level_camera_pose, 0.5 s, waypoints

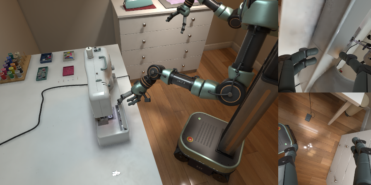R 258 596 1268, -43 90 -7, -61 -23 76, 126, tips 0 -75 146, 12 74 147, -12 74 147. L -70 705 624, -64 75 -13, -60 -60 -53, 50, tips 0 43 142, 12 -22 135, -12 -25 132. Camera 1540, 0 71 70, 100 0 0
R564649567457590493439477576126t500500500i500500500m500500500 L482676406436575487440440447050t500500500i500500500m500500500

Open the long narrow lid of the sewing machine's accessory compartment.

L489678407436576487440440447036t500486499m500501498
